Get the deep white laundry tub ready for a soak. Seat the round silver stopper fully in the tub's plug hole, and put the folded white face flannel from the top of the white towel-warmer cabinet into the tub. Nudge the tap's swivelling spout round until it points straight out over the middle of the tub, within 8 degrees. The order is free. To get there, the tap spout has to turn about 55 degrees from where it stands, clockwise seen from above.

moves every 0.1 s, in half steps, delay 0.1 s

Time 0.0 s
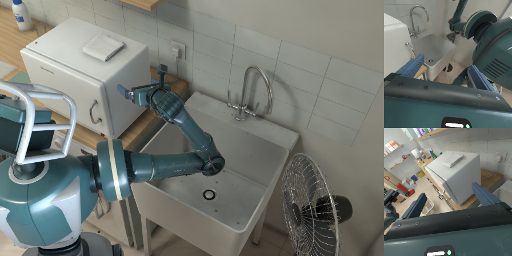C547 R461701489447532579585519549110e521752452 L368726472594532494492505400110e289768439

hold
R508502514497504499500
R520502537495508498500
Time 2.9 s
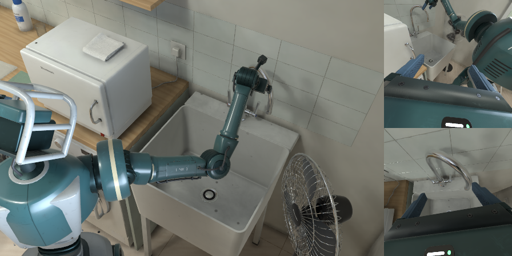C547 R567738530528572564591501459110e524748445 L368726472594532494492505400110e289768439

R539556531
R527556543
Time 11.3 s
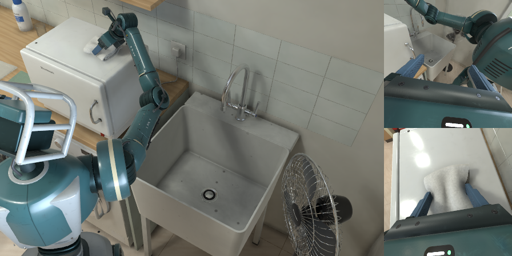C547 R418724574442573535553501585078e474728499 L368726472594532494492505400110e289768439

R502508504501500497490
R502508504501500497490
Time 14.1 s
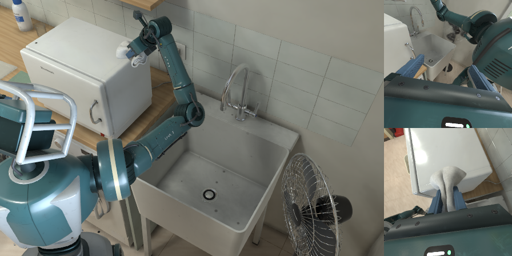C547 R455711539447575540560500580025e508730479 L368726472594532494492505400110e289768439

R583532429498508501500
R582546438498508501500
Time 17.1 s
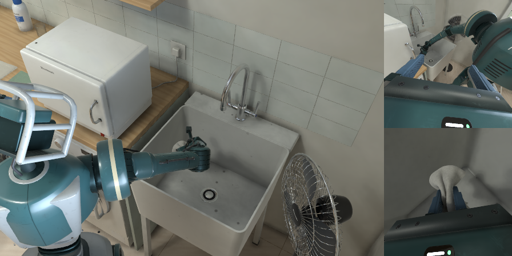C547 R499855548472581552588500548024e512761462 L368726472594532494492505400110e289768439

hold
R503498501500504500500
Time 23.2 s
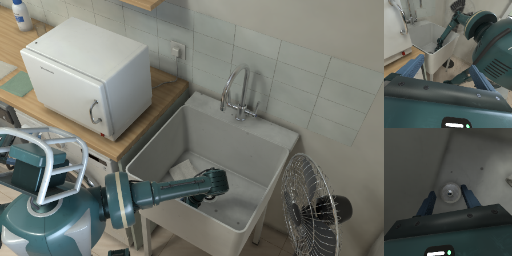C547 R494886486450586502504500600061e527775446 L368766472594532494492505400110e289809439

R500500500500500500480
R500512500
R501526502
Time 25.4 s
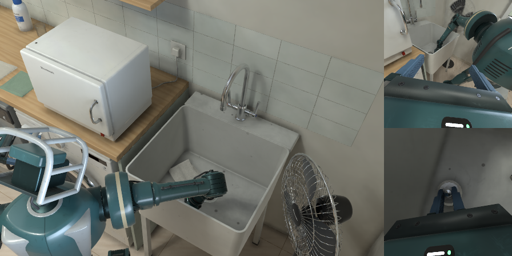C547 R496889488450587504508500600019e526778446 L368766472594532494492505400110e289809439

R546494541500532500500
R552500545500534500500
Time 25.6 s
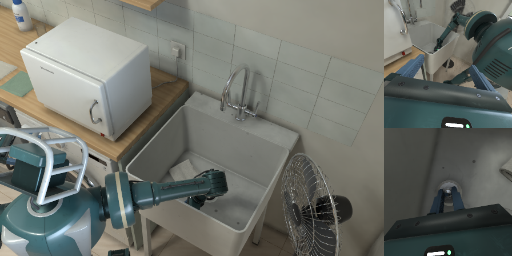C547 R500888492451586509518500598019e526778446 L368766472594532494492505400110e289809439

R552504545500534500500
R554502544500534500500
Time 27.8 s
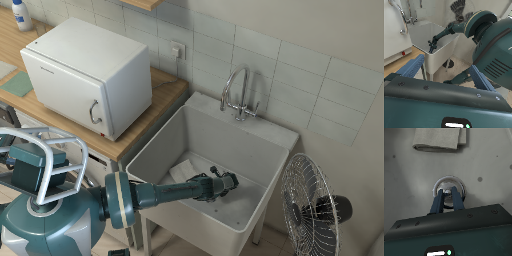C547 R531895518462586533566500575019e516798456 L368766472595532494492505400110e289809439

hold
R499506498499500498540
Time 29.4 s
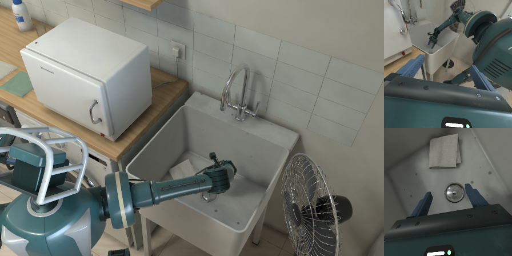C547 R526863517469586540578499562079e528762441 L368766472594532494492505400110e290809439

R472402490501528502500
R471402489501528502500
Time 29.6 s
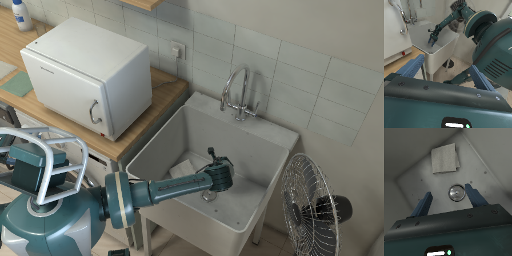C547 R523852515473586544584499554079e527751437 L368766472594532494492504400110e290809439

R472402490501526502500
R475408491501526502500
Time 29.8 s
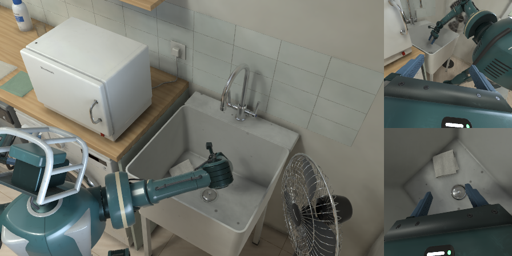C547 R521844514476586546588499547079e526746435 L368766472594532494492504400110e290809439

R477416492501524502500
R482434493501518502500
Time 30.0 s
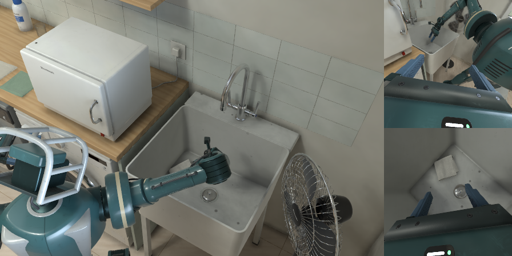C547 R517832513482585549593499536079e521732432 L368766472594532494492505400110e290809439

R487454495501512502500
R494476496501506502500
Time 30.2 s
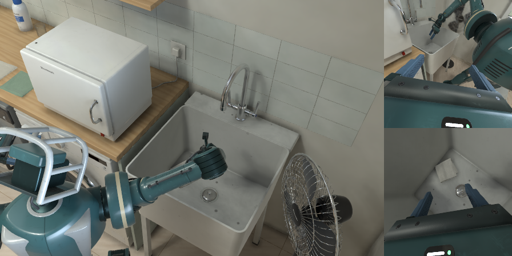C547 R516825512484585550595500531079e518726431 L368766472594532494492505400110e290809439

hold
hold
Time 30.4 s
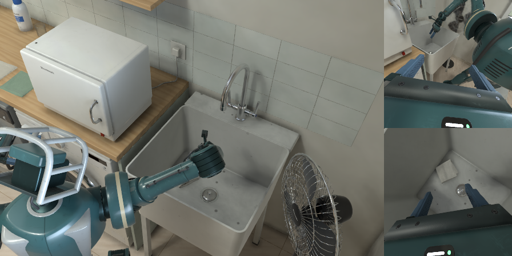C547 R515823512485585551596500529079e518726430 L368766472594532494492505400110e289809439

R501502502500500500500
hold
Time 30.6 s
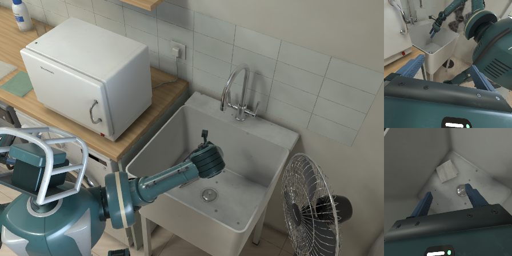C547 R515824512485585551596500529079e518726430 L368766472594532494492505400110e289809439

hold
hold
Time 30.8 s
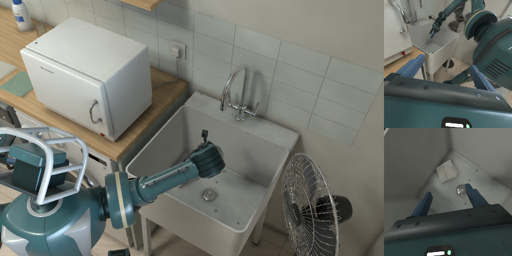C547 R515824512485585551596500529079e518726430 L368766472594532494492505400110e289809439

hold
hold
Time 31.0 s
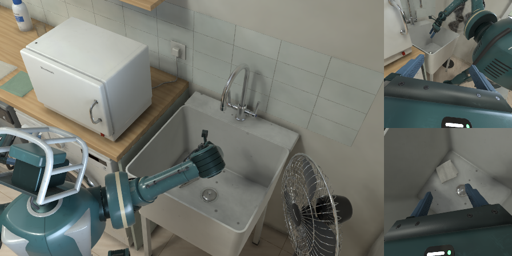C547 R515824512485585551596500529079e518726430 L368766472594532494492505400110e289809439

hold
hold
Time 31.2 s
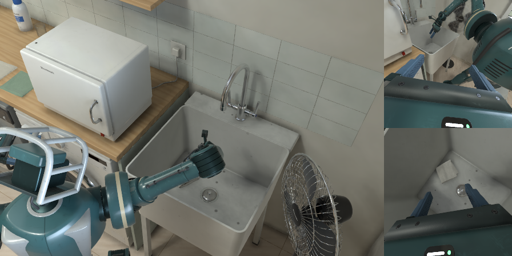C547 R515824512485585551596500529079e518726430 L368766472594532494492505400110e289809439

hold
hold
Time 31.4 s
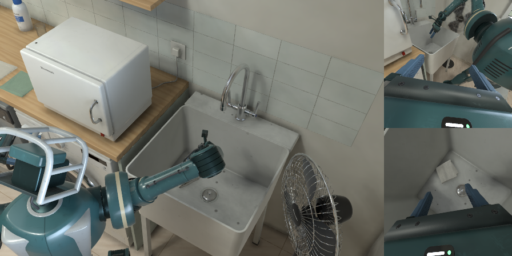C547 R515824512485585551596500529079e518726430 L368766472594532494492505400110e289809439

done
